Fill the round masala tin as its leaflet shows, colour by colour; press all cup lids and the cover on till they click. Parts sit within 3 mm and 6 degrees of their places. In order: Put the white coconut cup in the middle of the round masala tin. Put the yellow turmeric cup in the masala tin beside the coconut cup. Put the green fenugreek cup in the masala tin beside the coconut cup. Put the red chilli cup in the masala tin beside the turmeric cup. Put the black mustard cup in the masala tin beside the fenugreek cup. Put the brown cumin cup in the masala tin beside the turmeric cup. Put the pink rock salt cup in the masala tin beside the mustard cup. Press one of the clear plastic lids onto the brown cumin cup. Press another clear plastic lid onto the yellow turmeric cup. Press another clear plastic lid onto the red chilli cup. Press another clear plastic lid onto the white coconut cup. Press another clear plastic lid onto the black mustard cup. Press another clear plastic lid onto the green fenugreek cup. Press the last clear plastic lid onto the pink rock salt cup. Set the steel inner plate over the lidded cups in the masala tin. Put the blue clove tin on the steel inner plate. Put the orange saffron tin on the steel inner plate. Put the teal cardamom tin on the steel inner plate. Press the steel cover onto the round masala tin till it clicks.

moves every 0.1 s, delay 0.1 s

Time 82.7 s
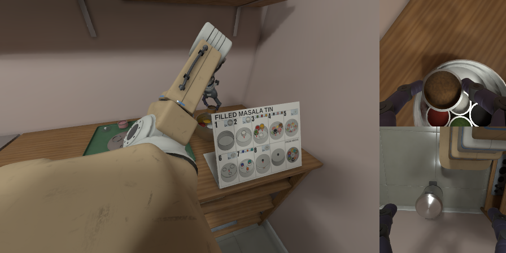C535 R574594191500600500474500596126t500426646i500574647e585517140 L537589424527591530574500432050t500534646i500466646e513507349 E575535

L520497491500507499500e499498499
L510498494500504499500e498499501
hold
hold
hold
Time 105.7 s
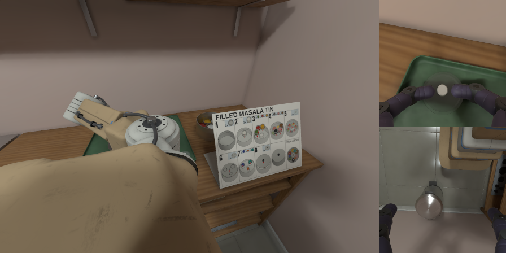C535 R575594191500600500474500596126t500426646i500574647e586517140 L364622414464574557585500553019t500519630i500483630e422547334 E575535

Lt500495498i500507497
Li500507497
Lt500497499
Lt500499501i500502500
hold
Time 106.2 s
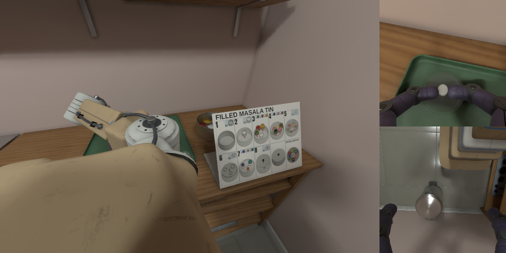C535 R575594191500600500474500596126t500426646i500574647e586517140 L364623414464574557585500553010t500514628i500488628e422547334 E575535

Lt500500501i500500501
Li500502500
Lt500499500i500503499
hold
L500497499t500498499i500504497
L500487499t500497499i500505497
L500473499t500498499i500503498
L500458499t500498500i500502500
L502449499t500499500
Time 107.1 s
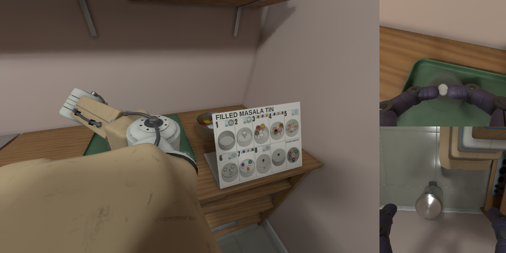C535 R575594191500600500474500596126t500426646i500574647e586517140 L365618414464574556585500553009t500514628i500488629e422542333 E575535

L512449501501503499500t500498500
L524455503500506499500i500504498
L538471505500508500500t500497499i500505498e502470489
L548486507500510500500i500506497e502478490
L552495508500512500500t500496498
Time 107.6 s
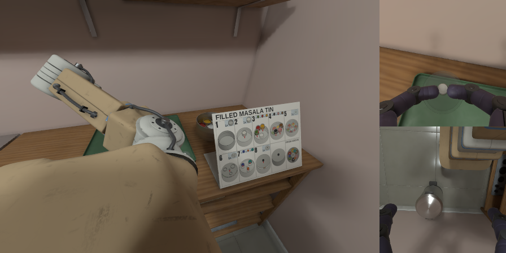C535 R575594191500600500474500596126t500426646i500574647e586517140 L374595416468574559588500548009t500513629i500488629e422522328 E575535

L552498507500512499500i500506497
L552499506500512499500t500495498i500507497
L553499506500512499500
L552499505500512499500t500496498i500506497
L553498505500512499500t500497499i500506497e505494503
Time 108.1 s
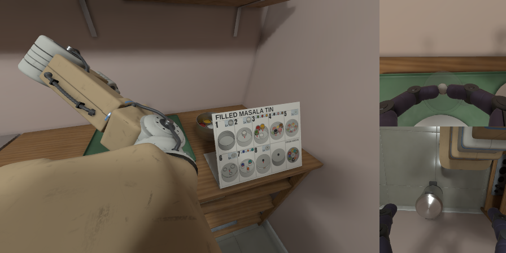C535 R575594191500600500474500597126t500426646i500574647e586517140 L403594420481574564596501528008t500513629i500488630e425514327 E575535

L553498504500512499500t500498499i500505498
L553498504500512499500i500504498
L552499504500511500500t500499499
L553499503500511500500
L554498502500512499500t500498499e508499510
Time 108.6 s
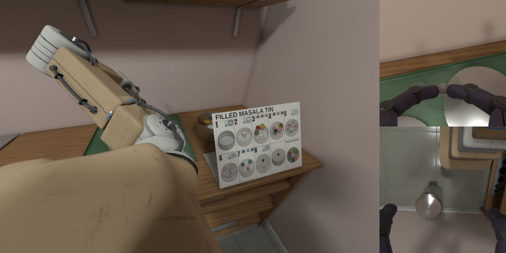C535 R575594191500600500474500596126t500426646i500574647e586517140 L432594423495574567600501507009t500513629i500488630e429510330 E575535

L553498502500512499500
L552498502501512499500
L552499501501512500500
L553499500500512500500
L552498500500511500500
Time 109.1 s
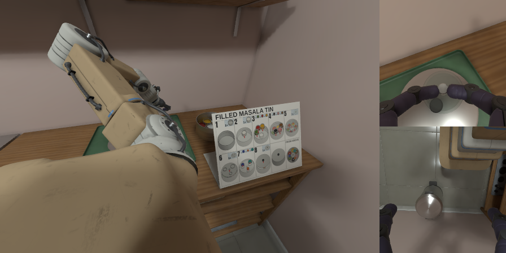C535 R575594191500600500474500596126t500426646i500574647e585517140 L461594424509574567599500486009t500513629i500488630e435509336 E575535

L553498500500511499500e513506517
L553498499500511499500e513508517
L551498499500511500500e515507517
L552498499500512500500
L552498498500512499500
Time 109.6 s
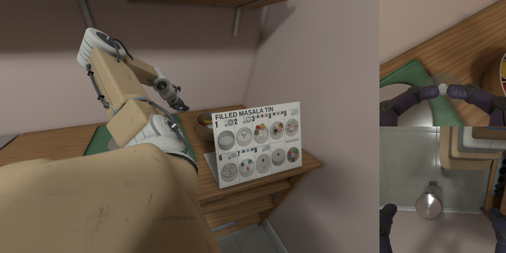C535 R575594191500600500474500596126t500426646i500574647e585517140 L490594425523574563594500466009t500513629i500488630e443511345 E575535

L553498497500511499500
L551498497501511500500
L552498497501511500500
L552498496500511499500
L551498495500511499500e521523518
